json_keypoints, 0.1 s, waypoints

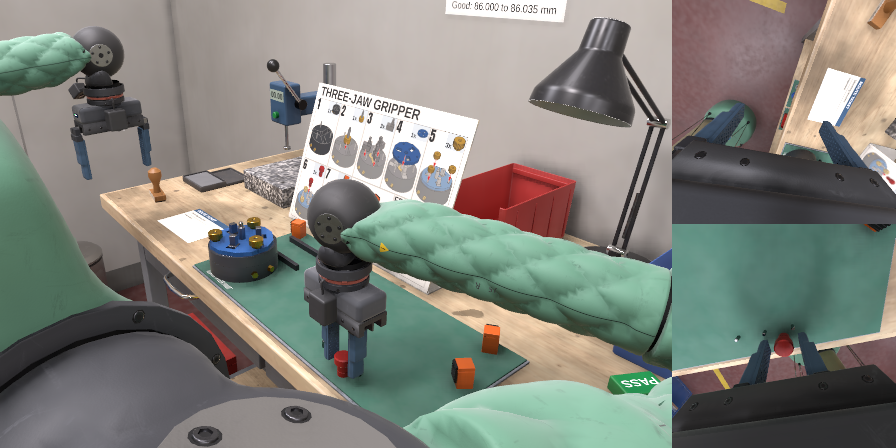R 498 40 34, 0 0 -100, -23 -97 0, 39. L 564 628 169, 1 0 -100, 98 -19 1, 105. Camera 11 -320 508, 72 55 -41, 61 -80 0
{"right": {"points": [498.2, 40.3, 154.0, 504.9, 69.2, 34.0, 491.1, 11.5, 34.0]}, "left": {"points": [563.6, 627.8, 288.8, 625.8, 616.2, 169.2, 503.0, 639.4, 168.4]}}

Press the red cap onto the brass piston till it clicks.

{"right": {"points": [498.3, 40.0, 154.2, 500.6, 50.1, 34.2, 495.8, 30.3, 34.2]}, "left": {"points": [563.8, 627.7, 288.8, 626.0, 616.1, 169.2, 503.1, 639.0, 168.4]}}
